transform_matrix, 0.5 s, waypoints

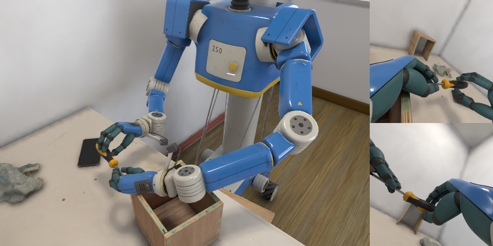R 637 -100 860, 92 -2 -39, 38 -12 92, 25, tips 14 26 124, 23 65 125, 7 67 125. L 670 1 859, -28 -88 -38, -95 31 -2, 3, tips 15 -38 124, 24 -56 125, 6 -56 125. Base. Camera 1004 483 1443, -64 -49 -59, -61 79 0
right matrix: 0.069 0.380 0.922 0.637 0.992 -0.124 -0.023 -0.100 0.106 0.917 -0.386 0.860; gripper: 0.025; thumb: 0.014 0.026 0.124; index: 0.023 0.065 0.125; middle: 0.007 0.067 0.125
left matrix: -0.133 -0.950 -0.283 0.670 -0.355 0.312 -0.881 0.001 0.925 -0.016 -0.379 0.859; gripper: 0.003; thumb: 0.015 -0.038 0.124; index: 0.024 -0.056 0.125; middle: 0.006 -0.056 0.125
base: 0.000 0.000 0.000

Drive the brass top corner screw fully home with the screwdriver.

right matrix: 0.153 0.750 0.643 0.642 0.965 -0.253 0.066 -0.099 0.212 0.611 -0.763 0.862; gripper: 0.011; thumb: 0.017 0.052 0.116; index: 0.022 0.053 0.121; middle: 0.006 0.055 0.120
left matrix: -0.109 -0.950 -0.293 0.670 -0.323 0.312 -0.893 0.001 0.940 -0.002 -0.341 0.852; gripper: 0.010; thumb: 0.015 -0.035 0.125; index: 0.024 -0.059 0.126; middle: 0.006 -0.058 0.125
